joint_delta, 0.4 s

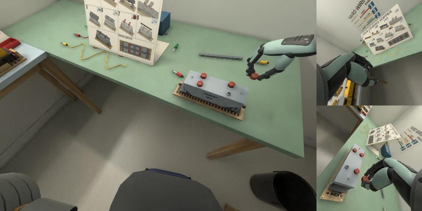R joints 79 84 -39 120 121 -78 28, 503 -190 946, 1 0 -100, 61 79 1, 13, tips 12 24 105, 18 50 106, 3 48 105. L joints 111 124 -44 111 149 -123 75, 374 433 1148, 0 0 -100, -98 -20 0, 29, tips 13 -18 105, 18 -60 106, 4 -60 106. Torso joints 117. Base. Camera 228 16 1199, 47 14 -87, 18 -98 -6

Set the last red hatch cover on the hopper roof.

R505457480580441520564487t501509498i500494498m500499499 L500500500500500500500501t500500500
